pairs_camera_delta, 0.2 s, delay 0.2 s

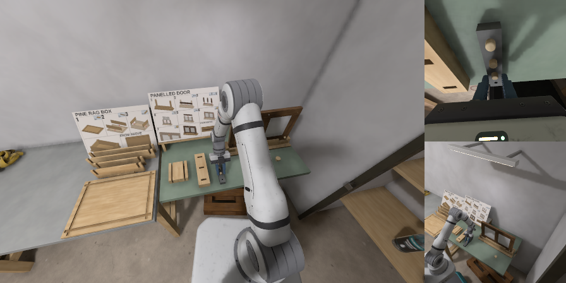R 51 178 821, 9 94 33, 98 -14 13, 26. Base. Camera 766, 0 -68 -73

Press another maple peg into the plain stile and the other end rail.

position x=+0 y=+1 z=+1 rotation rx=+0.2 ry=+0.0 rz=+0.0 grip=-26 | base forward=+0 left=+0 turn_left=+0.0
